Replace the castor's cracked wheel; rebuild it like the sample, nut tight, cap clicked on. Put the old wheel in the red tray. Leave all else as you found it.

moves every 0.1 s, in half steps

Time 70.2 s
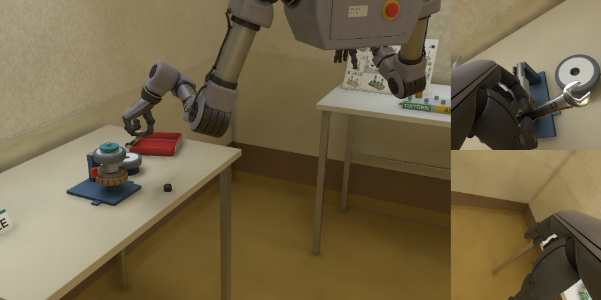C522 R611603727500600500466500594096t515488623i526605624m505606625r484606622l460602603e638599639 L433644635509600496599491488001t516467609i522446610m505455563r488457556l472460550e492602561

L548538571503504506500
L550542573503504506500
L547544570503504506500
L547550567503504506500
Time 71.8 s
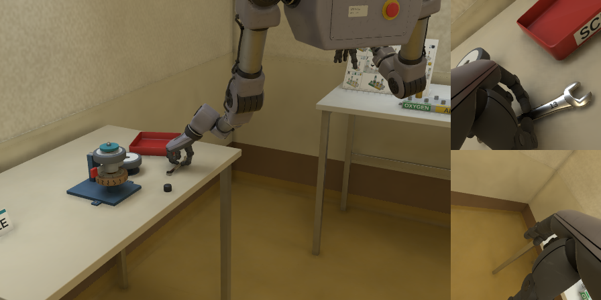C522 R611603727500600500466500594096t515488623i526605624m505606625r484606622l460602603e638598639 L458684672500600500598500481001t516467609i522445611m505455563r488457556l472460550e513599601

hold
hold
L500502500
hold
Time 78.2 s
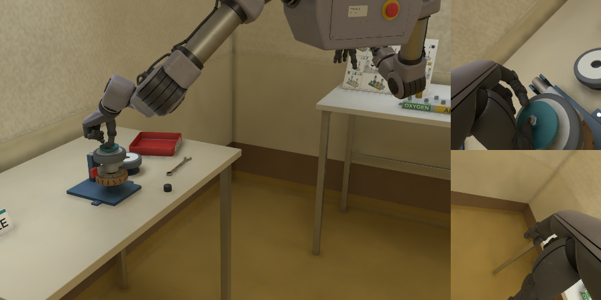C522 R611604726500600500466500594096t515488623i526605624m505606625r484606622l460602603e638598639 L407644619500600499578500437011t511473609i522436609m505457574r489460566l473463560e464578533

L541500506503516500500t506498499i500499500
L531500477500516500500t504497499
L503500462500516500500t501499499
L480500472500516500500t499500500
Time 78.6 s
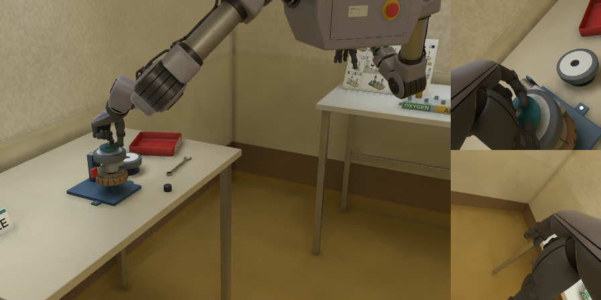C522 R611604727500600500466500594096t515488623i526605624m505606625r484606622l460602603e639598639 L413644617500600500570500428010t517471608i522436609m505457574r489460566l473463560e463572527

L464500480500516500500
L459500480497516500500i500501500
L462500502500516500500
L477500533500516500500
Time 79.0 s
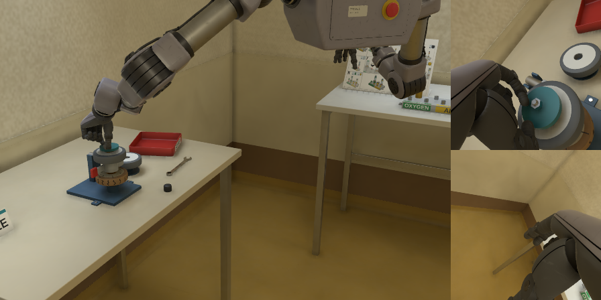C522 R611604727500600500466500594096t515488623i526605624m505606625r484606622l460602603e638598639 L406644614500600500561500420010t515471608i522436609m505457574r489460566l473463560e458567528

L502498541500516500500
L527498526500516500500
L538500515500516500500
L545502510501516499500t504500500
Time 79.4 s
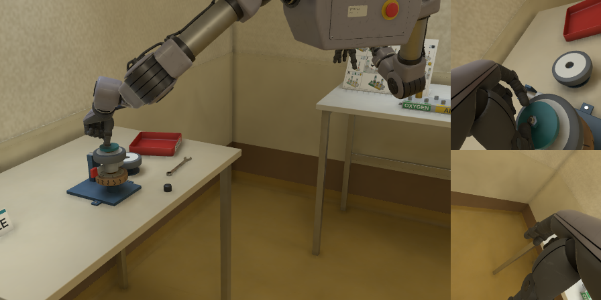C522 R611604727500600500466500594096t515488623i526605624m505606625r484606622l460602603e638598639 L408644620499600499551500414011t510473608i522436609m505457574r489460566l473463560e459570531

L541502492501516499500t507498500
L522502468500516500500t505497499
L491500463500516500500t501499500
L470500479500516500500t499500500
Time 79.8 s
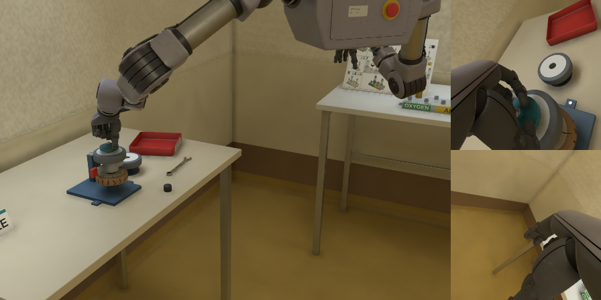C522 R611604727500600500466500594096t515488623i526605624m505606625r484606622l460602603e639598639 L413644616499600500540500408009t517471608i522436609m505457574r489460566l473463560e456563527

L459500494500516500500
L452498495497516500500
L466498515499516499500
L491500538501516499500
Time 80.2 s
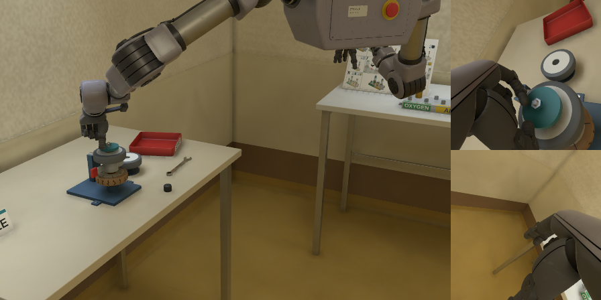C522 R611604727500600500466500594096t515488623i526605624m505606625r484606622l460602603e638598639 L405644616500600500529500404010t516471608i522436610m505457574r489460566l473463560e453562531

L519500538501516499500
L533498515499516501500
L541500501499516501500
L548502496501516499500t504500500
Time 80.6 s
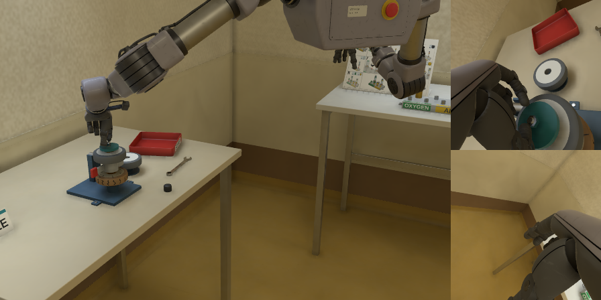C522 R611604727500600500466500594096t515488623i526605624m505606625r484606622l460602603e638598639 L409643620499600500517500402012t510473609i522436610m505457574r489460566l473463560e453565533

L536504479500516497500t507498499
L506502462500516500500
L475498468500516500500t501499500
L464498491500516500500t499500500
